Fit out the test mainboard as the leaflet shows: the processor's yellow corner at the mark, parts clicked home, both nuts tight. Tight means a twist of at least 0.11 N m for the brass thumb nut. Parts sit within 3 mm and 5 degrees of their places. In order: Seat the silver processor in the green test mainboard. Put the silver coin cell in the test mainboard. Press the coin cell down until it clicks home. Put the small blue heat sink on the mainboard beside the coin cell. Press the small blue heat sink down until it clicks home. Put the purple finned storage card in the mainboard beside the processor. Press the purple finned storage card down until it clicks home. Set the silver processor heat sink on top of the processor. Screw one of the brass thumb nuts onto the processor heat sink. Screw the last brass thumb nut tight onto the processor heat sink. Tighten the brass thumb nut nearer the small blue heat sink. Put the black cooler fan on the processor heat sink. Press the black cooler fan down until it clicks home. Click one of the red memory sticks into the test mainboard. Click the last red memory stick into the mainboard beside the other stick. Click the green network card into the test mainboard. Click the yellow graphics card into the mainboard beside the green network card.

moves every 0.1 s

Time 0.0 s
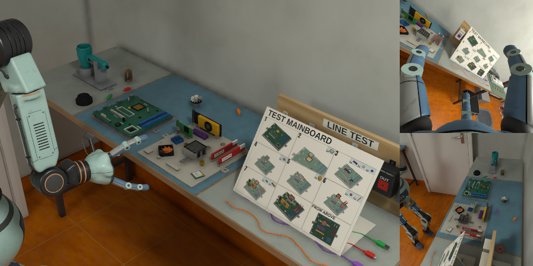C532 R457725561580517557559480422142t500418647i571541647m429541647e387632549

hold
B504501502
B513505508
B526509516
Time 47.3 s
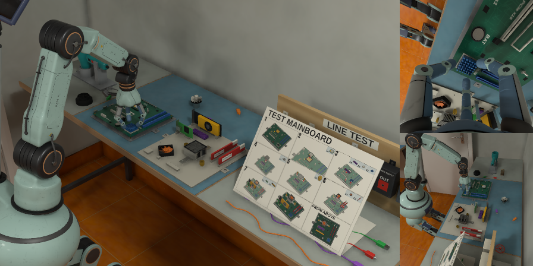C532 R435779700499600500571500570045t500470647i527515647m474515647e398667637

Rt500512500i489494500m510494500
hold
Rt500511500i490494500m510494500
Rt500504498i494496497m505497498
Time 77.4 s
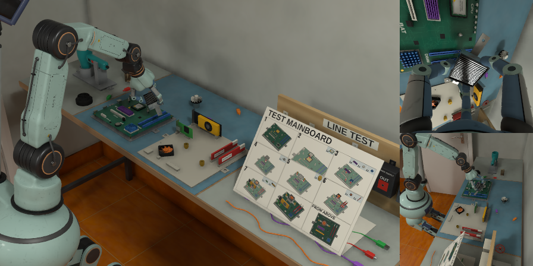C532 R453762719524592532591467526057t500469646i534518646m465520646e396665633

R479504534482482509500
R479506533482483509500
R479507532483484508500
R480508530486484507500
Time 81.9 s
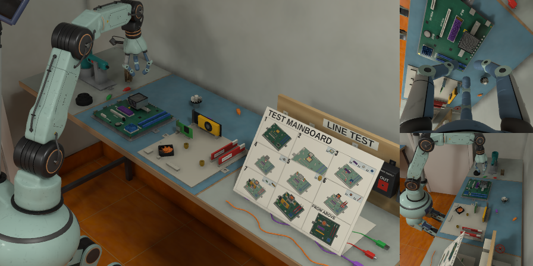C532 R442741736505599510572490568033t500475647i521512647m478513647e402675653

R519472471516500490500t500505499i496498498m504498498
R518479470518500488500t500501500i499499500m502499500
R519484469517500486500
R522487466514501486500m500500501
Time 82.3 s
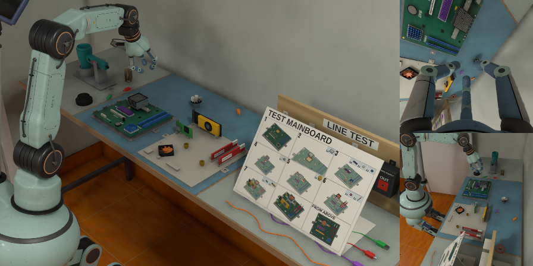C532 R450732725521593532569463563029t500478646i519511646m480512646e393663630

R528490460507501489500
R533493455501501493500
R536498452497502495500
R535504452494502496500
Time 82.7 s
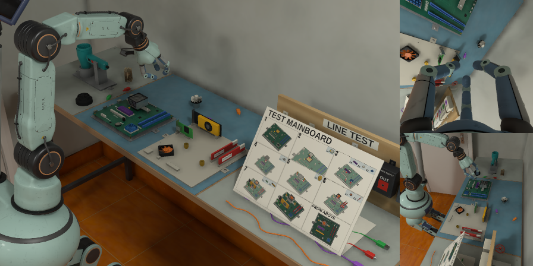C532 R466729703533588535564452560029t500477647i520511647m480511647e385660619

R533509456490501501500
R530512462487501507500
R528515468484501512500
R525518471484501515500
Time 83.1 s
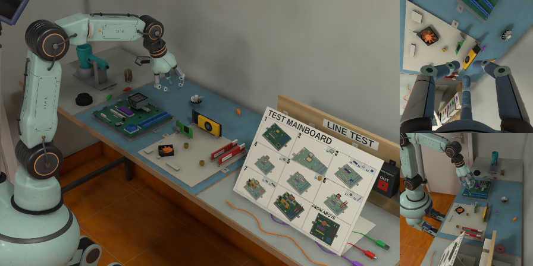C532 R478735687522596518569472567029t500477647i520511647m480511647e391662624

R523522474485501516500
R522528475487500515500
R521540476490500512500
R518549479494500508500
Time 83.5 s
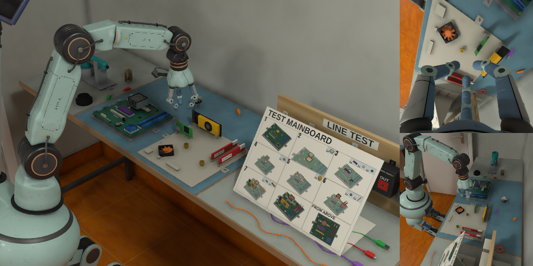C532 R487750675502600501572498569029t500477647i520511647m480511647e408669632

R511553486497500504500
R505553493
R501546498
R500536500
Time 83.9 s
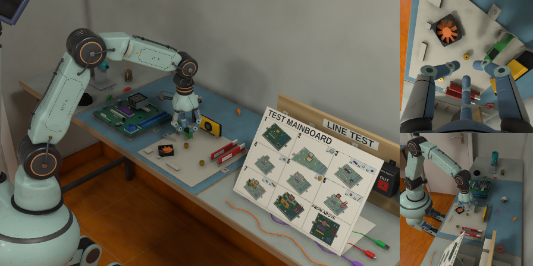C532 R489771672499600500572500569029t500477647i520511647m480511647e416673636

R500525501
R500515501
R500507500
R500503500
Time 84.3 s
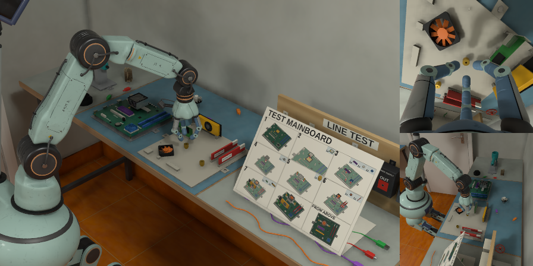C532 R489777672500600500572500569029t500477647i520511647m480511647e418675637

hold
hold
hold
R500508500
R500516500
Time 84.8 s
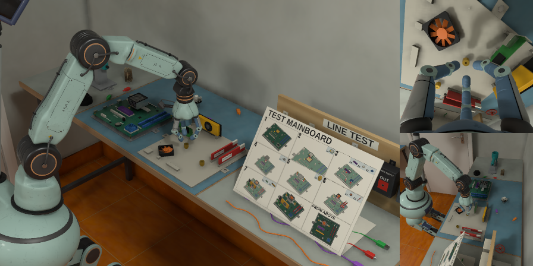C532 R489778672500600500572500569029t500477647i520511647m480511647e419675637

R500518500
R500517500
R499514499
R500509499
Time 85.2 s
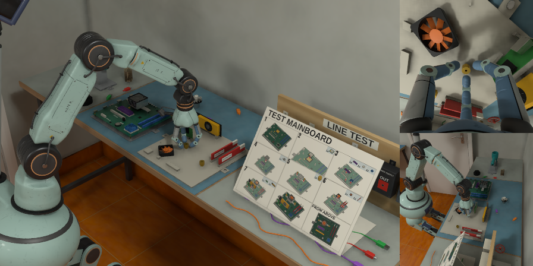C532 R488786672500600500572500569029t500477647i520511647m480511647e421677638

R500504500
hold
hold
hold
Rt500505500i495497500m504497500
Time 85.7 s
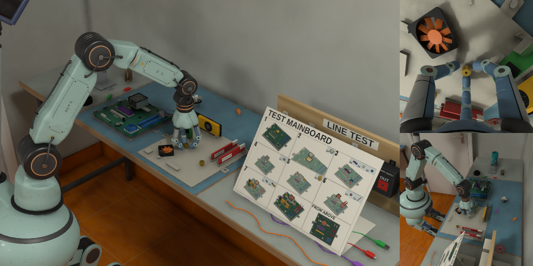C532 R488787672500600500572500569029t500477647i520511647m481511647e421678639

hold
Rt500505500i495497500m505497500
Rt500505500i495497500m505498500
Rt500505500i495497500m505498500
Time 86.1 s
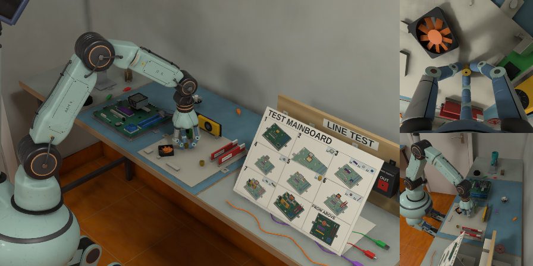C532 R488787672500600500572500569016t500484647i514508647m486508647e421678639

Rt500505500i495497500m505497500
Rt500502499i497498498m503498498
Rt500504497i493496496m506496496
hold
